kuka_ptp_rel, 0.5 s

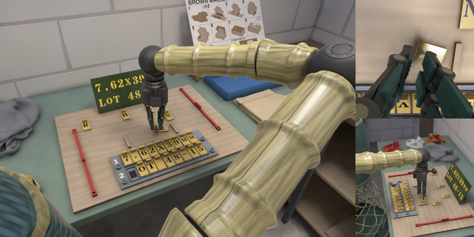R joints 118 36 64 111 -72 -75 -134, 677 -86 67, 0 0 -100, 36 -93 0, 16. Torso joints 498. Base. Camera -9 -295 632, 78 15 -61, 21 -98 2

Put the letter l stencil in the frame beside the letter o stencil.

PTP_REL {A1 -0.82, A2 0.02, A3 -1.18, A4 0.61, A5 -1.31, A6 1.52, A7 0.48}
